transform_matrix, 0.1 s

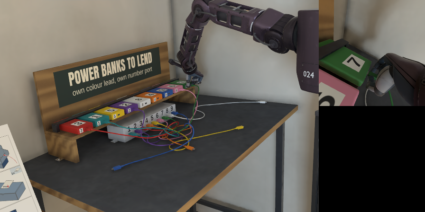R 35 -717 936, 3 -28 -96, -94 -32 7, 1, tips 13 30 90, 15 48 92, 5 38 53, -9 36 47, -18 36 43. Base. Camera 936 563 1322, -47 -83 -29, -85 51 -9
matrix: 0.330 -0.943 0.028 0.035 -0.903 -0.325 -0.283 -0.717 0.276 0.068 -0.959 0.936; gripper: 0.001; thumb: 0.013 0.030 0.090; index: 0.015 0.048 0.092; middle: 0.005 0.038 0.053; ring: -0.009 0.036 0.047; little: -0.018 0.036 0.043
base: 0.000 0.000 0.000

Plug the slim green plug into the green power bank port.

matrix: 0.329 -0.943 0.049 0.038 -0.901 -0.329 -0.283 -0.721 0.283 0.048 -0.958 0.938; gripper: 0.000; thumb: 0.020 0.052 0.075; index: 0.021 0.027 0.074
